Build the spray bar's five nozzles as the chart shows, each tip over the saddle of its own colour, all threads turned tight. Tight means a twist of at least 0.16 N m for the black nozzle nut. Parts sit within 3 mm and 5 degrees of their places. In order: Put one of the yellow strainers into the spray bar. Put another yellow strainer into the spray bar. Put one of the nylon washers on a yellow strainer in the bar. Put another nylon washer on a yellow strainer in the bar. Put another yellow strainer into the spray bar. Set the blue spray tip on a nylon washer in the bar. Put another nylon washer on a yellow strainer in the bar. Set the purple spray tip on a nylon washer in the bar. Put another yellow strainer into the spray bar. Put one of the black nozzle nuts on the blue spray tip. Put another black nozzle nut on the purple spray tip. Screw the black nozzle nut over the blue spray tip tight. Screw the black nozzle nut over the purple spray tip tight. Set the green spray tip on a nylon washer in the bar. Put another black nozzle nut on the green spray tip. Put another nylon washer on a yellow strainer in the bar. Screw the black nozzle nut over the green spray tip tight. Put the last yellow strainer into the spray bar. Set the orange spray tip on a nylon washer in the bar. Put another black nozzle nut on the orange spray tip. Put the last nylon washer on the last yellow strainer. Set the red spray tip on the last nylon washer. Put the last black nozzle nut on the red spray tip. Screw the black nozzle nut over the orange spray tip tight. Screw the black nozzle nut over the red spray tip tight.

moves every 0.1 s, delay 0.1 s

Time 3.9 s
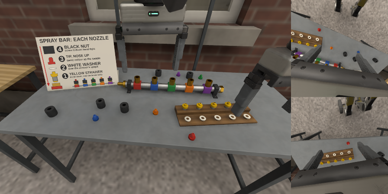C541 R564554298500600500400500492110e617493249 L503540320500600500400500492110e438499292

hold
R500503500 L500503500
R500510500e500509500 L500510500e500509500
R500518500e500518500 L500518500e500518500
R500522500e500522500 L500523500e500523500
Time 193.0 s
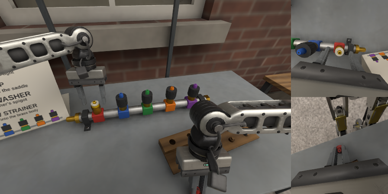C541 R535605273503593463400500492015e605550290 L453583336502598480400500492060e407531291

R493487506500501500500 L499485497500499500500
R484483514500504500500e487490513 L491485486500494500500e484490488
R474482521500509500500 L482489473501486500500
R467481526500513500500 L476494465501475500500
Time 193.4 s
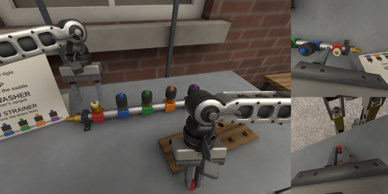C541 R528598279500593463400500499015e599546295 L449578330504598481402500482060e400528286

R464481528500516500500 L475498463502466501500
R463481530500519500500 L474501463502459501500
R463482530501521500500 L472503464502456501500
R463483530501522500500 L471504466501454501500
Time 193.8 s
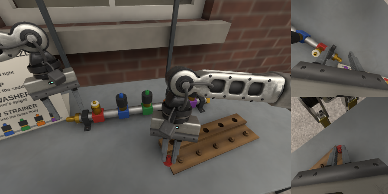C541 R514591290492593463402501522015e591544301 L440578316510599488422500437060e387528273

R463483531500522501500 L471504467501453502500
R463483531500523501500 L471504469500452503500
R463483531501523500500 L471505470500452503500
R463483531501523500500 L470506472500453503500
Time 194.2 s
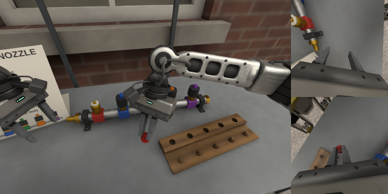C541 R498583303480593468415500553015e580541306 L427579302512599498481500402060e375531251

R463483531500523500500e472485508 L469506472499453503500
R463484531500522501500 L469505472498452502500
R463484532501521501500 L468506472498452502500
R464484532501520500500 L467507472498453503500
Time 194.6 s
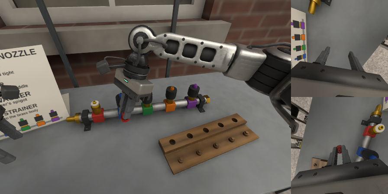C541 R482576317471593476437500578015e568535309 L414582290508600504550500414060e370533230

R464484532501518500500e481493501 L466507472498453502500e505507456
R463485532501515500500e461488499 L464507472497453502500
R464487531500511500500 L463508472497454501500e509507459
R470490526500506500500 L461509472497457501500e511502460
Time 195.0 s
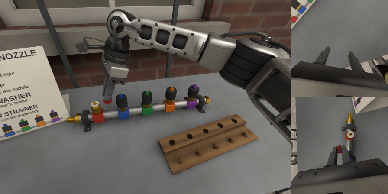C541 R466570331466593484459500591015e552531310 L399585278502600504594500467060e372537210

R478493519 L461508473497460501500e512502465
R487497511 L461509474498467500500e513503470
R493500506 L461510475498475500500e512502475
R497501503 L467509479499486500500e510500482
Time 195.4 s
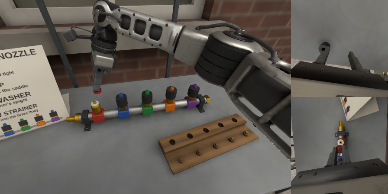C541 R457567338466593485462500593015e537528308 L382589266500600501598500521060e378538195

L475507485e508503486
L483506491e505502491
L490505495
L495503498
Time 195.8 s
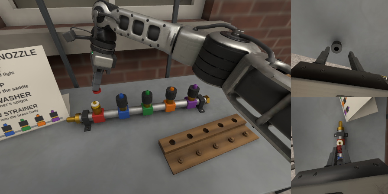C541 R457567338465593486462500592015e536528307 L371593260500600500596500529060e382539188

hold
L500500500
hold
L500500500
hold
R499501500 L500501500
R493508497 L499506498
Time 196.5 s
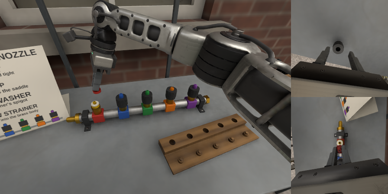C541 R457567338465593486462500592015e536528307 L371593259500600500596500529060e382539188

R487517494 L498511495
R488520495 L498514496
R494518497 L499515498
R498514499 L500515499
